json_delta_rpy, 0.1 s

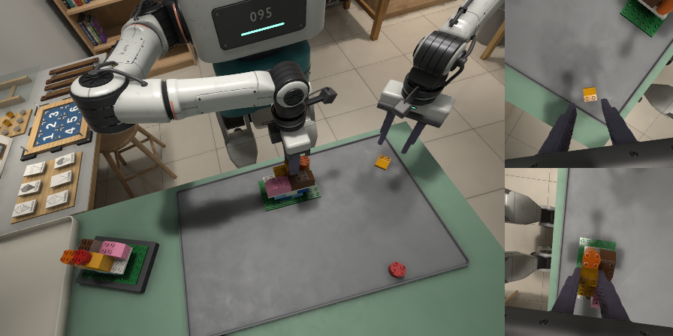R 366 -4 893, 0 0 -100, 100 0 0, 30. L 379 263 882, 1 0 -100, -74 -67 -1, 47. Base. Camera 718 -96 1470, -54 -1 -84, 21 97 -15

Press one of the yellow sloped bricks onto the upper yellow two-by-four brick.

{"right": {"position": {"x": 0.0, "y": 0.0, "z": 4.0}, "grip": 0.35}}
